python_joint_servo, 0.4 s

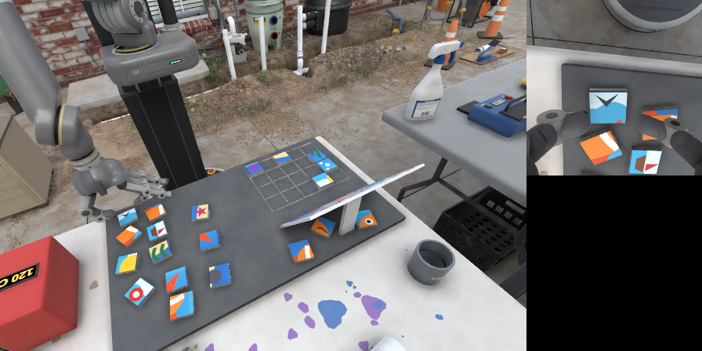R joints 45 46 19 118 -38 25 -99, 460 -207 51, 0 4 -100, -1 100 4, 50, tips 0 -38 159, 30 123 159, 0 35 162, -30 122 159. Torso joints 812. Base. Camera 1075 -62 590, -66 30 -69, 48 87 -8
arm.servo_j([0.789, 0.799, 0.327, 2.062, -0.659, 0.445, -1.733])
arm.gripper.move(0.050)
arm.move_thumb(0.000, -0.038, 0.159)
arm.move_index(0.030, 0.123, 0.159)
arm.move_middle(0.000, 0.035, 0.162)
arm.move_ring(-0.030, 0.122, 0.159)
torso.move(0.812)
base.move(0.000, 0.000, 0.000)

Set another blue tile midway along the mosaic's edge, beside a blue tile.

arm.servo_j([0.789, 0.810, 0.319, 2.050, -0.678, 0.445, -1.758])
arm.gripper.move(0.049)
arm.move_index(0.030, 0.125, 0.157)
arm.move_ring(-0.030, 0.125, 0.156)
